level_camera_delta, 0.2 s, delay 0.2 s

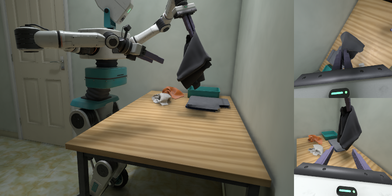R 45 31 1003, 77 33 54, 57 0 -82, 78. L 257 -109 1142, 37 91 -19, -87 28 -40, 8. Base. Camera 1120, 0 22 98, 100 -2 0

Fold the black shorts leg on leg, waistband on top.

R503495506499502501500 L504498502499496500498 B500500500
